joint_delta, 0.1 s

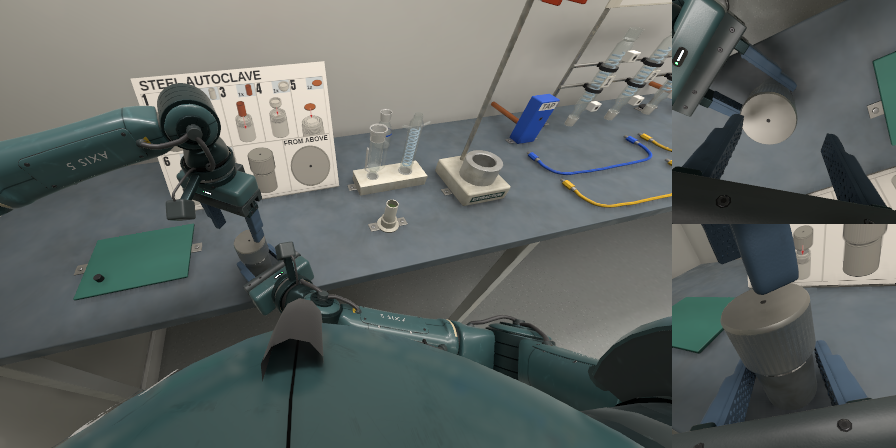R joints 24 14 -73 107 -28 -48 -121, 420 117 35, 77 56 -30, 59 -81 0, 55. L joints 81 38 -81 108 -96 95 -140, 431 132 123, 0 0 -100, 49 87 0, 74. Torso joints 427. Base. Head -7 49. Camera 107 -9 491, 65 -7 -76, -11 -99 0

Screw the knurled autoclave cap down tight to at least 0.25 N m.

R478542496561489483499515 L522542522549536528509500 B500500500
